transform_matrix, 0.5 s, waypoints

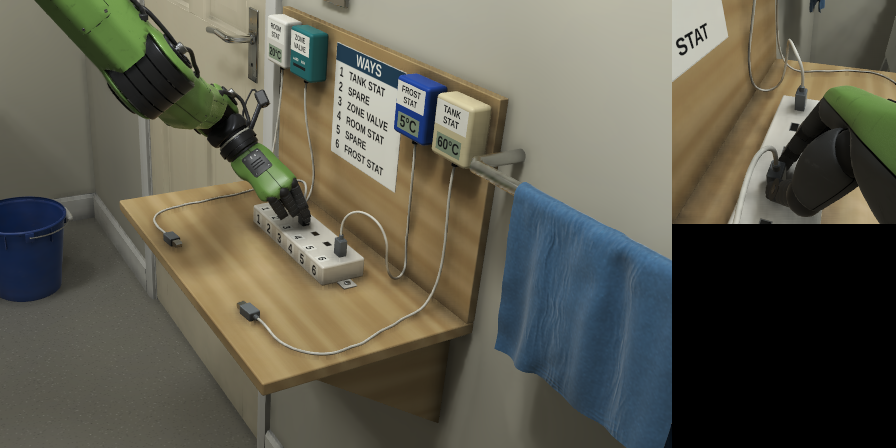R 254 -610 55, 19 -50 -85, -94 -34 -1, 4, tips 16 34 124, 15 61 125, 6 45 62, -10 43 56. Camera -953 -449 621, 89 -16 -43, -15 -99 6
matrix: 0.280 -0.941 0.188 0.254 -0.798 -0.337 -0.500 -0.610 0.534 -0.010 -0.845 0.055; gripper: 0.004; thumb: 0.016 0.034 0.124; index: 0.015 0.061 0.125; middle: 0.006 0.045 0.062; ring: -0.010 0.043 0.056

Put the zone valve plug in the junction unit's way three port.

matrix: 0.281 -0.941 0.188 0.252 -0.801 -0.338 -0.495 -0.610 0.529 -0.012 -0.848 0.057; gripper: 0.000; thumb: 0.018 0.056 0.116; index: 0.019 0.039 0.117
